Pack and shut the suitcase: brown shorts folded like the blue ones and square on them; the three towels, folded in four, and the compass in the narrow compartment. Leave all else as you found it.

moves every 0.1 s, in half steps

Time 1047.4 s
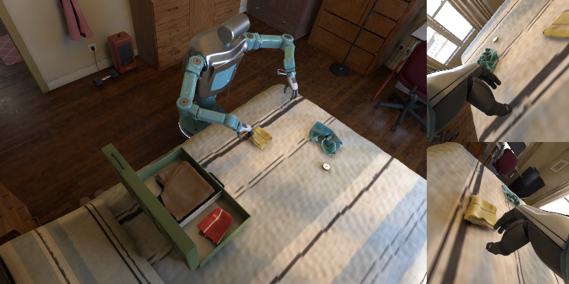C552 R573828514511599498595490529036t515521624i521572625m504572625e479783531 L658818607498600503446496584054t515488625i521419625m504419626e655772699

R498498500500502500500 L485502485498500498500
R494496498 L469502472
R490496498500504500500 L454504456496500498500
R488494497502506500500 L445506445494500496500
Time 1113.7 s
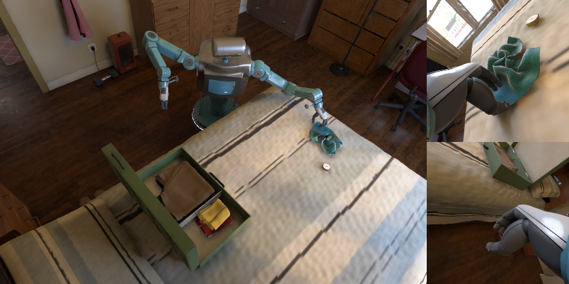C552 R443832581500600507494507400036t515521624i521572625m504572625e412764665 L708842563499600500423500564040t515481624i521426625m504426625e667829637

L502546504
L500538500
L500528500500498500500
L500514500
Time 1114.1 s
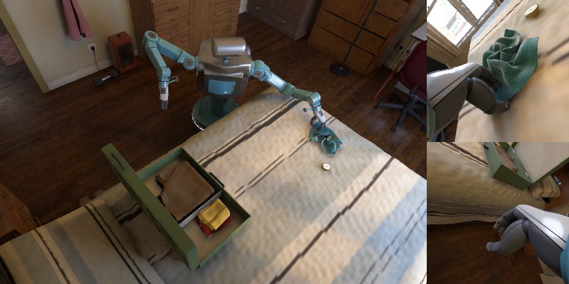C552 R443832581500600507494507400036t515521624i521572625m504572625e412764665 L708849563499600500422499563040t515481624i521426625m504426625e664833638

L500506500500500500500
hold
hold
hold
L498502500498500496500
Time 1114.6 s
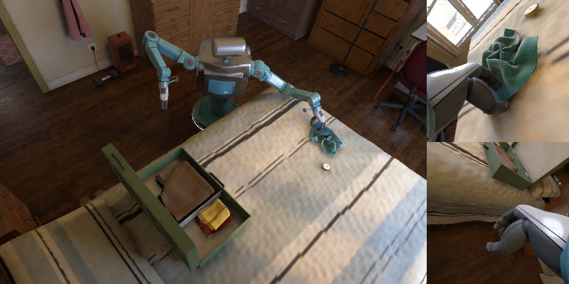C552 R443832581500600507494507400036t515521624i521572625m504572625e412764665 L708849563499600500423500563040t515481624i521426625m504426625e664833638

L498502500494500492500m500499500
L498502502492500492500
L498504502492500492500
hold
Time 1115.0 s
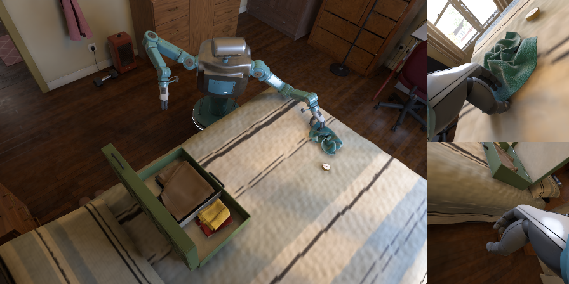C552 R443832581500600507494507400036t515521624i521572625m504572625e412764665 L707850563506600495423508563040t515481624i521426625m504426625e662836641

L500500500498500498500
hold
L500502500t500499500
Lt500497500i500503500m500503500
Lt500495500i500505500m500505500
Li500505500m500505500
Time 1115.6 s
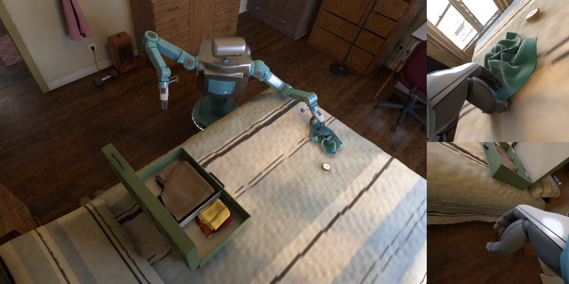C552 R443832581500600507494507400036t515521624i521572625m504572625e412764665 L707850563506600495423508563038t515480624i521427625m504427625e662837641

Lt500496500i500505500m500505500
Lt500496500i500505500m500505500
Lt500496500i500505500m500505500
L500504500t500496500i500505500m500506500
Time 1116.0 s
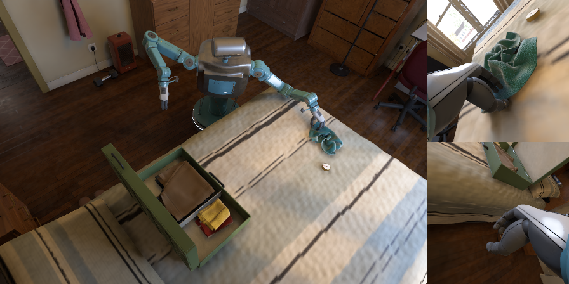C552 R443832581500600507494507400036t515521624i521572625m504572625e412764665 L707850563506600495423508563027t515476624i521433626m504433626e662837641

Lt500495500i500506500m500506500
Lt500495500i500506500m500506500
L500506500t500495500i500506500m500506500
Lt500495500i500507500m500507500
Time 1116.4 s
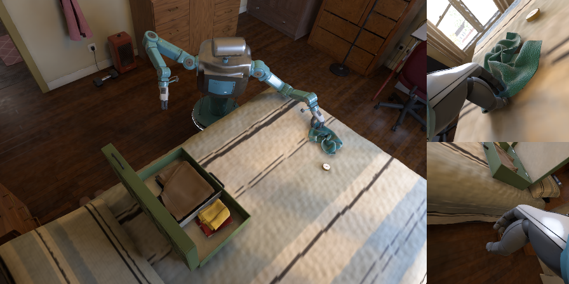C552 R443832581500600507494507400036t515521624i521572625m504572625e412764665 L708850563507600494423509563016t515470625i521440626m504439626e662837641

Lt500495500i500507499m500507499
Lt500495500i500508499m500508499
Lt500495500i500508499m500502499
Lt500495500
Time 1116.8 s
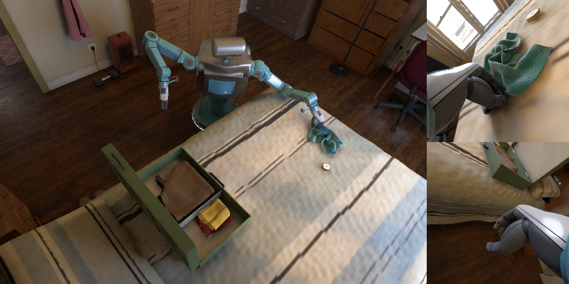C552 R443832581500600507494507400036t515521624i521572625m504572625e412764665 L708850563507600494423509563005t516466625i521446626m504445626e662837641

Lt500494500i500507498m500499499
Lt500493500i500504499
Lt500496499i500504499m500501500
Lt500489496i499510497m500504499
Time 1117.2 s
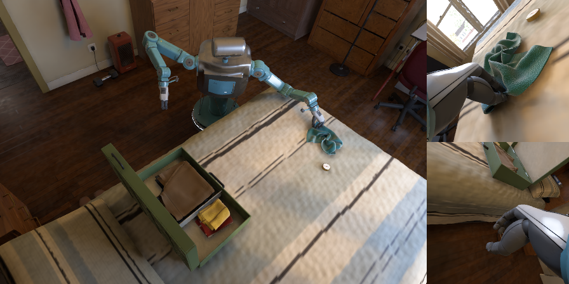C552 R443832581500600507494507400036t515521624i521572625m504572625e412764665 L708850563507600494423509563003t516463626i522447626m504444625e662837641

Lt501482493i498515494m500507498
Lt502477491i497517493m501508497
hold
hold
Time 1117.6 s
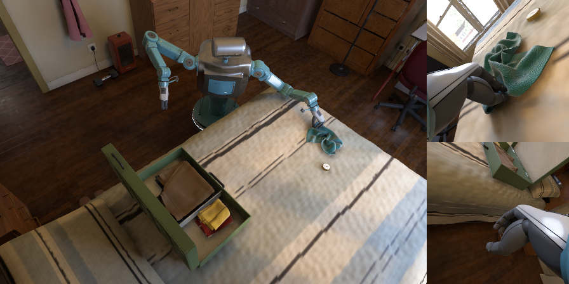C552 R443832581500600507494507400036t515521624i521572625m504572625e412764665 L708850563507600494423509563000t517463625i527451625m505447625e662837641

hold
Li493513494
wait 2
Li495515494
hold
L500504500
hold
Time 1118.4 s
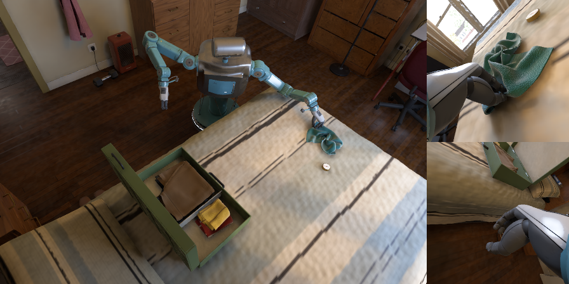C552 R443832581500600507494507400036t515521624i521572625m504572625e412764665 L707850563507600494423509563000t516463625i524450626m505447625e662837641

L500506500
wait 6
L496494502
L492484502500502500500
L488472503500502498500
L486460503500504498500
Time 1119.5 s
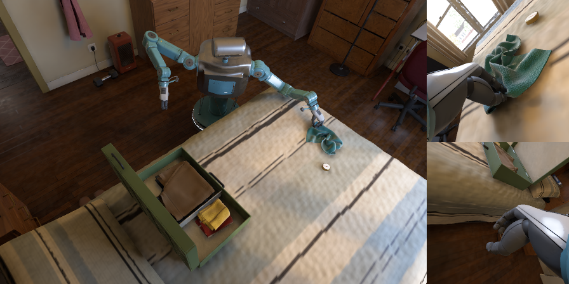C552 R443832581500600507494507400036t515521624i521572625m504572625e412764665 L706847563507600494423509564000t515463625i524450626m505447625e662836641

L486456503
L486456503498502498500
L482460505498504498500
L478464507
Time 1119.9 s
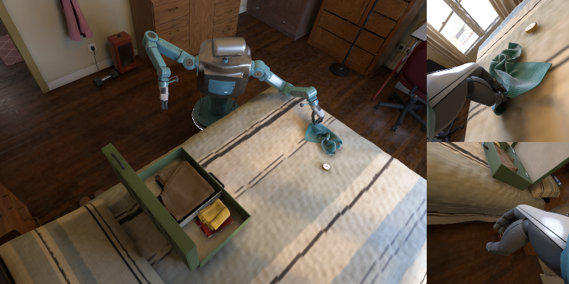C552 R443832581500600507494507400036t515521624i521572625m504572625e412764665 L703838564508599493425511565000t515462625i524450626m505448625e664834641

L470472507500504500500
L464478508500506500500
L459482510500506498500
L459482510498506498500
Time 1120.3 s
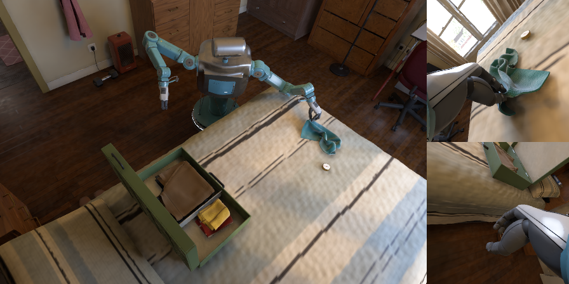C552 R443832581500600507494507400036t515521624i521572625m504572625e412764665 L696833566508599493427511568000t515462625i524450626m505448625e664834641

L459482510498506500500
L459480510500506500500
L459480510500506500500
L461482510498506500500
